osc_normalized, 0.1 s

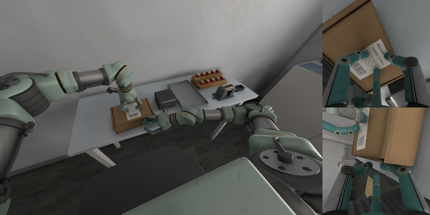R 435 -66 36, 38 81 -44, -30 -34 -89, 22, tips 0 -19 147, 15 10 146, -17 9 147. L 555 -13 87, 15 1 -99, 99 5 15, 44, tips 0 30 147, 28 -12 147, -27 -14 147. Base. Head -20 48. Camera 98 -29 547, 63 -23 -74, -35 -94 0

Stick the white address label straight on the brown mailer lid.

[0.000, 0.000, 0.000, 0.000, 0.000, 0.000, 0.68, 0.000, 0.000, 0.000, 0.007, 0.000, 0.004, 0.000, 0.000, 0.000, -0.030, 0.000, -0.002, 0.009, 0.058, 0.006, 0.30, 0.000, 0.000, 0.000, -0.007, -0.006, -0.003, 0.000, 0.000, 0.000, 0.000, 0.000, 0.000, 0.000, 0.000]
